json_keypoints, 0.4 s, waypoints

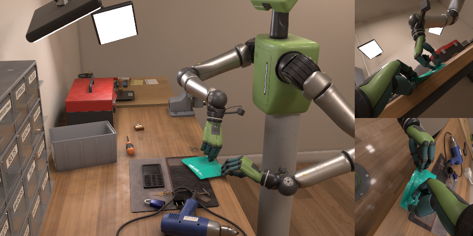R 361 155 26, 20 -33 -92, 8 94 -32, 10, tips 15 29 125, 15 65 126, 6 43 75, -10 40 66, -22 40 60. L 330 273 12, 75 -47 -47, -39 25 -88, 0, tips 19 -46 121, 23 -58 126, 4 -55 124, -12 -51 122, -28 -53 109. Camera 739 1571 706, -16 -93 -34, -98 17 0
{"right": {"points": [337.3, 195.0, 136.9, 359.9, 140.6, 31.2, 362.4, 169.2, 21.4], "thumb": [14.7, 29.0, 124.8], "index": [15.0, 65.4, 125.6], "middle": [6.2, 43.2, 74.6], "ring": [-9.9, 40.1, 65.9], "little": [-21.7, 39.5, 59.6]}, "left": {"points": [240.2, 329.0, 67.8, 326.2, 275.1, 3.0, 334.1, 270.1, 20.7], "thumb": [18.8, -45.8, 121.4], "index": [23.4, -58.3, 126.0], "middle": [4.4, -55.1, 124.5], "ring": [-12.5, -50.6, 121.8], "little": [-28.0, -52.6, 109.3]}}

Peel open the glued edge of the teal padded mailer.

{"right": {"points": [337.0, 185.8, 135.8, 360.6, 146.9, 24.3, 362.0, 166.3, 19.7], "thumb": [14.7, 38.1, 124.8], "index": [16.2, 56.5, 125.7], "middle": [6.1, 43.3, 74.8], "ring": [-9.9, 39.9, 66.5], "little": [-21.0, 39.0, 60.0]}, "left": {"points": [240.1, 328.5, 67.8, 326.0, 274.7, 3.0, 333.9, 269.6, 20.7], "thumb": [18.8, -68.0, 109.4], "index": [19.6, -39.2, 117.8], "middle": [4.6, -48.2, 121.1], "ring": [-12.5, -50.7, 121.9], "little": [-27.9, -52.6, 109.3]}}
